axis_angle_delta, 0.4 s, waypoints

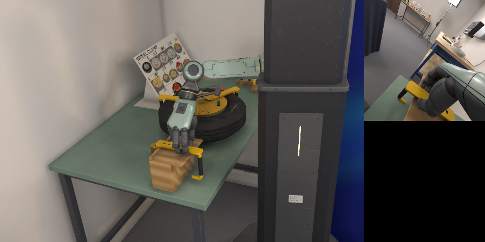R -136 373 885, -1 0 -100, -96 27 0, 26, tips 20 36 147, 30 81 149, 7 81 149, -13 51 68. Base. Camera -1329 93 1647, 86 21 -47, 19 -98 -8

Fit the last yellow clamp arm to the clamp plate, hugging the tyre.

position: 0.6 -0.3 1.1; rotation: 0.03 0.01 -1.00 2.5; gripper: 1.1; thumb: 0.3 3.4 -1.4; index: -0.1 -1.8 -0.5; middle: -0.1 -1.7 -0.6; ring: 0.0 -0.1 0.0
base: 0.0 0.0 0.0
